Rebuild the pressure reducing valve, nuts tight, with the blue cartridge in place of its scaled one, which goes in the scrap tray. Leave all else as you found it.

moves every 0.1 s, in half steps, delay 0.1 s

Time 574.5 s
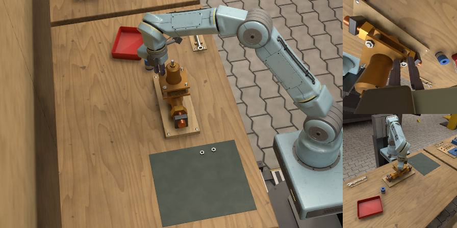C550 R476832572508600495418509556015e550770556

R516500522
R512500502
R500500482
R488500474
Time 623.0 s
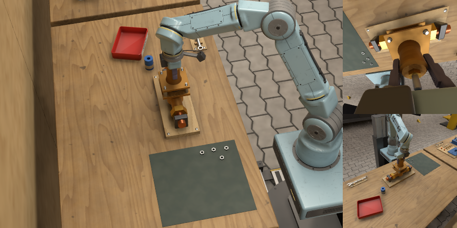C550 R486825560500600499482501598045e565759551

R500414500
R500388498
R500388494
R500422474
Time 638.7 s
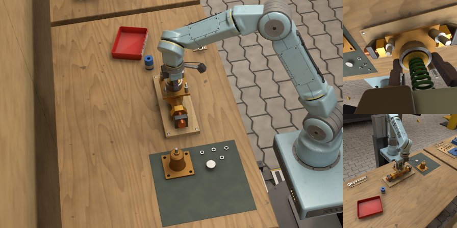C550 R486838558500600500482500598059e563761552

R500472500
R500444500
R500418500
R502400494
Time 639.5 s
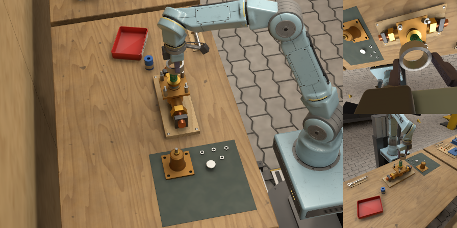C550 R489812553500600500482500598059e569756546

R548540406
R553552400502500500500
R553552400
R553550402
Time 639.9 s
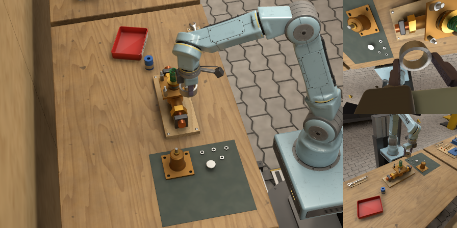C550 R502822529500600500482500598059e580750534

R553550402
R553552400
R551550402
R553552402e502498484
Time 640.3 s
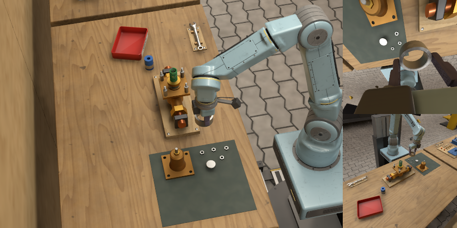C550 R513834508500600500482500598059e584748528

R553552404
R551552402
R548554406
R544570418
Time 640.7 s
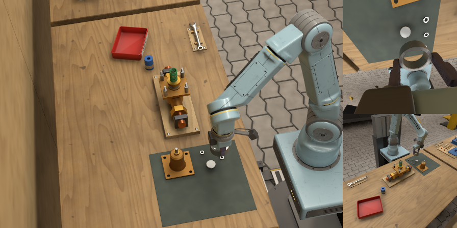C550 R525847486500600500482500598059e580749524

R532580438
R518572464
R508554486
R502534498
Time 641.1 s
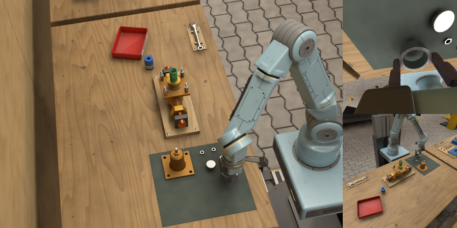C550 R530862477500600500482501598059e569753520

R498520502
hold
R500504502
hold
hold
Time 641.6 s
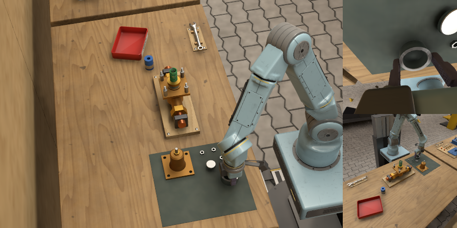C550 R530864477500600500482500598059e567754519

R500502502
R500502502500500500511
hold
hold
hold
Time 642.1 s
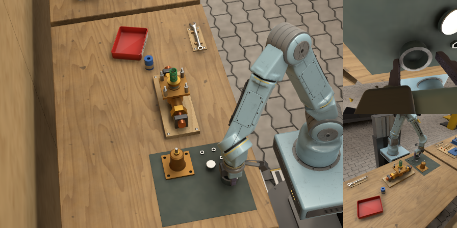C550 R530864477500600500482500598070e567754519

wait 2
R500498498
R500494496
R500476496
R496454504500500500488
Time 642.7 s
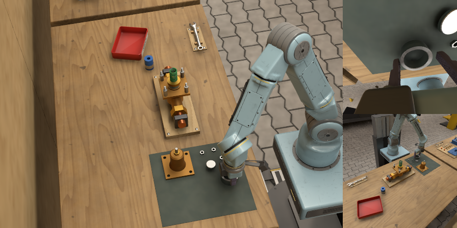C550 R530862477500600500482500598070e569753519

R490426520
R480410538
R470410558
R462422574
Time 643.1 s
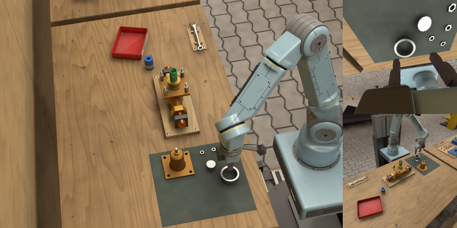C550 R527846483500600500482500598058e579750522

R456434586
R452446592
R447454596
R447454598
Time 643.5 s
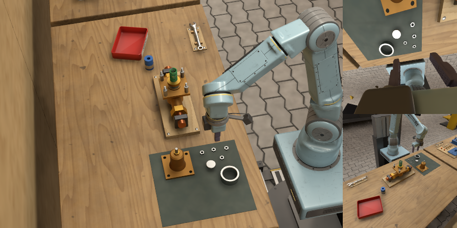C550 R515831504500600500482500598058e586748527

R449454598
R449456598e480508534
R449456598e474510540
R449456598
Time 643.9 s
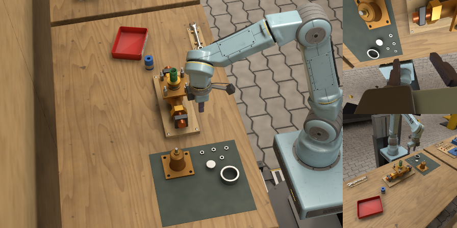C550 R504821526500600500482500598058e582749534

R449456596
R449462598
R449482596
R452506592
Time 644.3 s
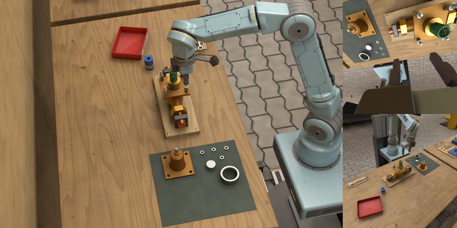C550 R494813545500600500482500598058e576752540

R462546572
R474576550
R486578526
R496566510
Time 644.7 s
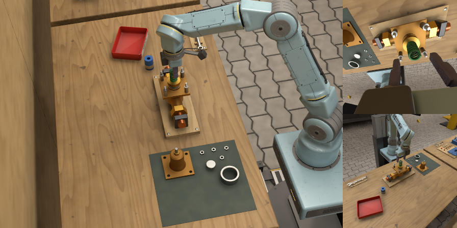C550 R486824559500600500482500598058e566758549

R500542500
R500522498
R500510498
R500504500
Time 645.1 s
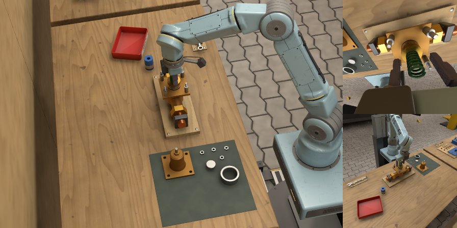C550 R486833559500600500482500598058e564760551

R500502500
hold
hold
R500514500
R498526502
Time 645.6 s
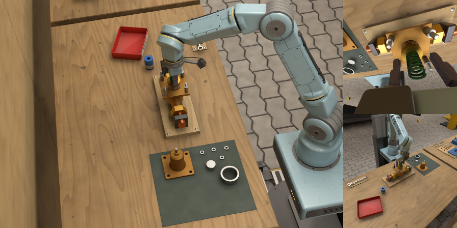C550 R486833559500600500482500598058e564760551

R498526504
R500516506
R500506504
hold
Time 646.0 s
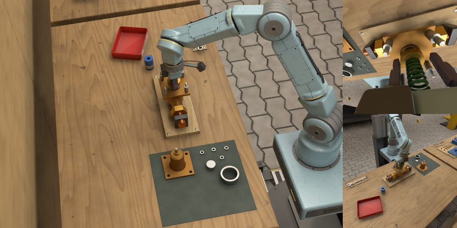C550 R486838560500600500482500598058e562761552

R500500500500500500460
R500500500500500500460
R500500500500500500460
R500500500500500500460
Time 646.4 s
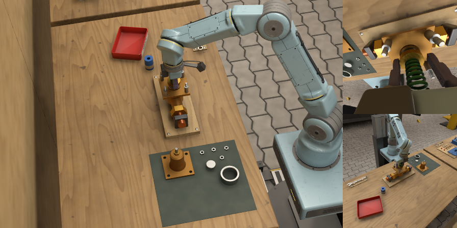C550 R486838560500600500482500598045e562761552

R500500500500500500490
R500500500500500500490
R500500500500500500490
hold
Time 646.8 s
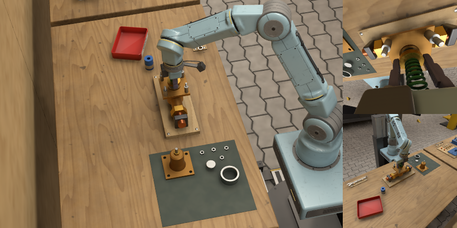C550 R486838560500600500482500598045e562761552

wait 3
R500488500
R500476500
R500464500e510494500
R502458494e512494498
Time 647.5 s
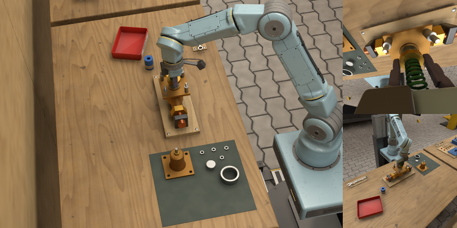C550 R486835560500600500482500598045e563760551

R508462474
R514472448
R522494418
R527518400
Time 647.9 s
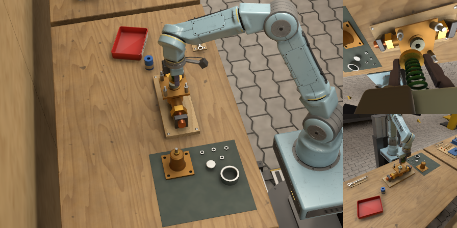C550 R489828549500600500482500598045e568757546

R529532392
R529538394
R531540392
R531540394
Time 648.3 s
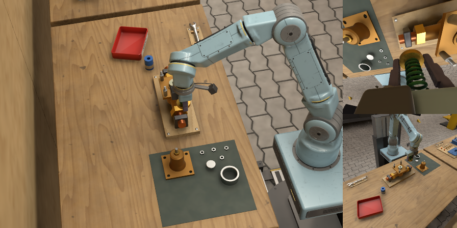C550 R495837526500600500482500598045e569754538

R531540394
R529540394
R529542392e480506472
R531542392e474508470
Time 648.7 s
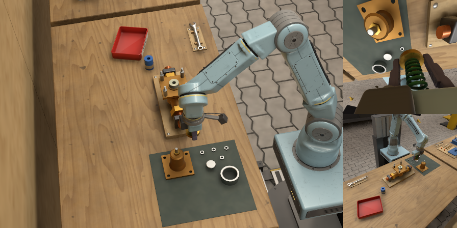C550 R502846502500600500482500598045e567755531

R529542396e472510464
R529544396e468516458
R527548402e464520456
R524550414e462522456
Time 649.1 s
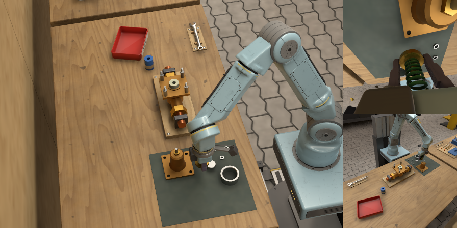C550 R509857479500600500482500598045e560758522

R514546444
R508538472
R502526492
R500516500
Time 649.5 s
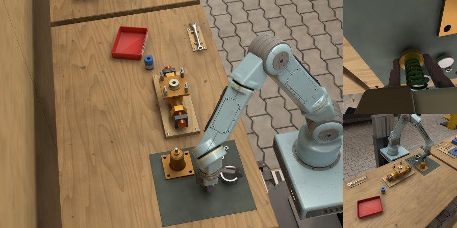C550 R511865471500600499482501598045e555761517

R500506500
hold
R500506500500500500500
hold
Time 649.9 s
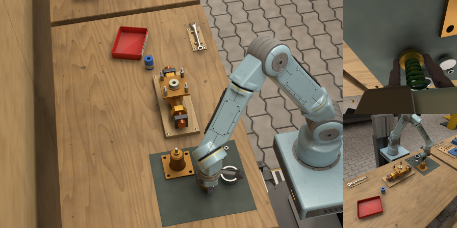C550 R511866471500600500482500598045e554762516

hold
R500502502
R500502502498500500513
hold
hold
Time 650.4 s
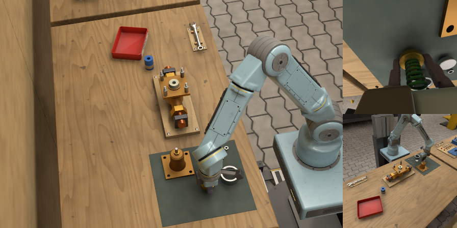C550 R511866471499600500482500598052e554762516

hold
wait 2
R500498498
R500494496
R500474496
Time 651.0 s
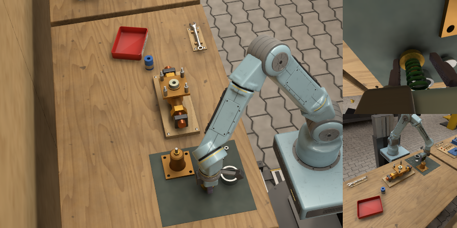C550 R511866471500600500482500598058e554761516

R500450498
R500422504
R496400512500500498488
R490404538
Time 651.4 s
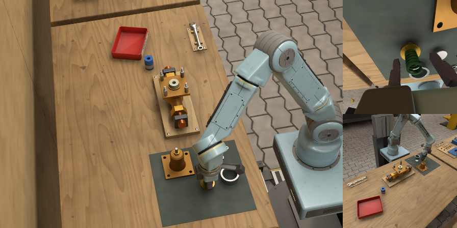C550 R511852471500600500482500598058e563756519

R482426568
R474452594
R469474610
R467484618
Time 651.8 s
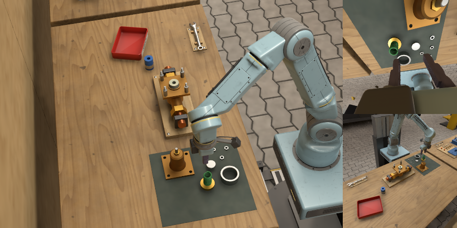C550 R507838484500600500482500598046e570753523

R469486614e508500540
R467486616e502502542
R467486616
R469486614
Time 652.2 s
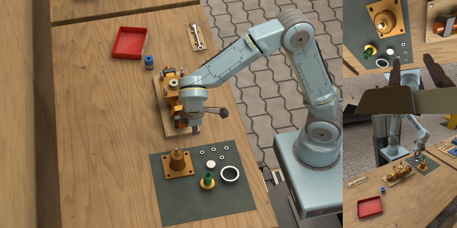C550 R499834513500600500482500598046e572753534

R469486614
R467486616
R467486616
R469490616
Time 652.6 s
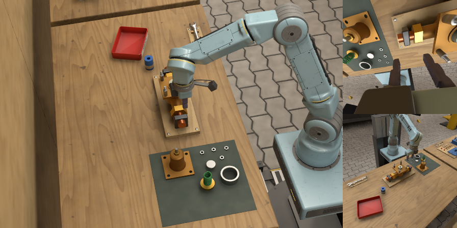C550 R492831539500600500482500598046e568755542

R471496606
R478514580
R486528548e484518532
R494526522
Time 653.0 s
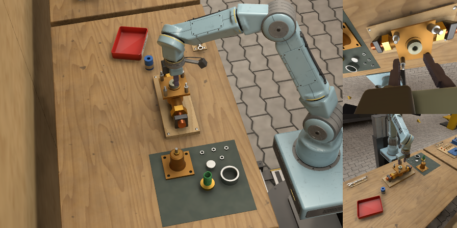C550 R486831558500600500482500598046e564759549

R498518508
R500510496
R500506498
hold
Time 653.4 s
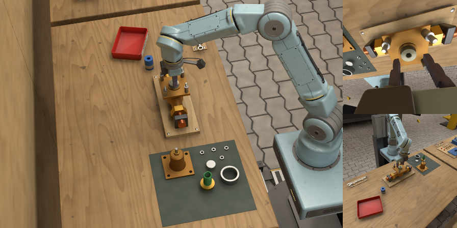C550 R486836561500600500482500598046e563761552

hold
hold
R500514500
R500528502
R500526504
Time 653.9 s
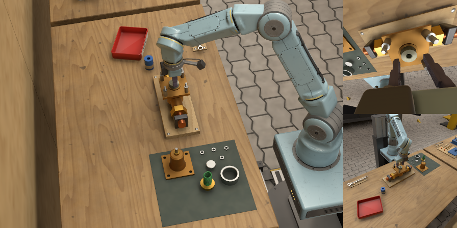C550 R486838561500600500482500598046e562761552

R500516506
R500508504
hold
hold
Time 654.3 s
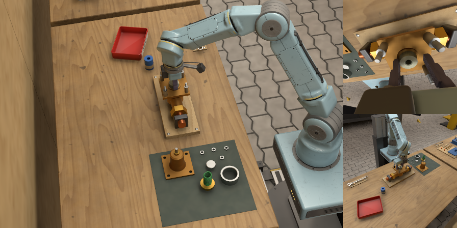C550 R485841562500600500482500598046e561762553

R500500500500500500460
R500500500500500500460
R500500500500500500460
R500500500500500500460
hold
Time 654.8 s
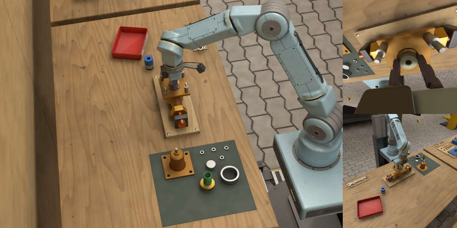C550 R485841562500600500482500598033e561762553

hold
hold
hold
R500488500
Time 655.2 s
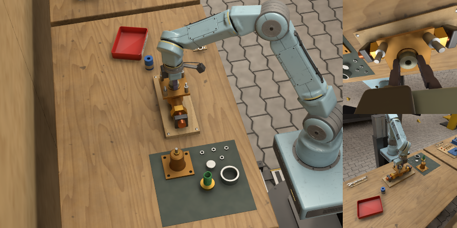C550 R485841562500600500482500598033e561762553

R500476500
R500468500
R500466500
R500466500
